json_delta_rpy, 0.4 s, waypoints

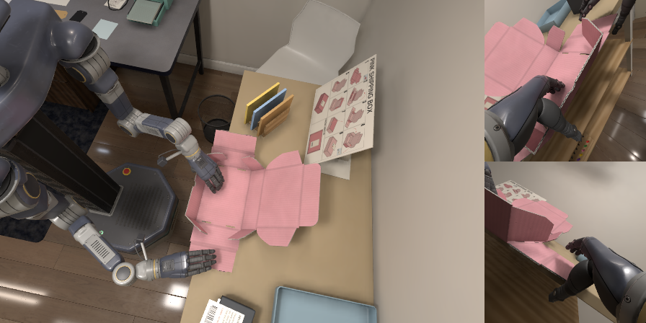R 524 -231 787, 67 32 -67, 64 19 74, 96, tips 16 -12 123, 21 106 124, 4 106 125, -13 107 122, -28 104 102. L 467 37 795, 3 -1 -100, -85 52 -3, 96, tips 15 13 123, 21 -106 124, 4 -106 125, -13 -107 122, -28 -104 102. Base. Camera 612 -302 1753, -2 42 -91, 98 19 7

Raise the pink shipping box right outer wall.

{"right": {"position": {"x": 4.1, "y": 3.3, "z": 72.4}, "rotation": {"roll": 2.3, "pitch": 2.3, "yaw": 2.4}, "thumb": {"thumb_x": -0.1, "thumb_y": -0.1, "thumb_z": 0.0}, "index": {"index_x": 0.0, "index_y": 0.5, "index_z": 0.4}, "middle": {"middle_x": 0.0, "middle_y": -0.4, "middle_z": 0.0}, "ring": {"ring_x": 0.0, "ring_y": -0.1, "ring_z": 0.0}}, "left": {"position": {"x": -5.1, "y": 0.4, "z": -11.5}, "rotation": {"roll": 1.3, "pitch": 3.1, "yaw": -0.4}, "grip": 0.92, "thumb": {"thumb_x": 0.9, "thumb_y": -0.9, "thumb_z": 0.5}, "index": {"index_x": 0.0, "index_y": 0.0, "index_z": 0.2}, "middle": {"middle_x": 2.2, "middle_y": 13.4, "middle_z": 2.1}, "ring": {"ring_x": 0.0, "ring_y": 0.1, "ring_z": 0.0}}}
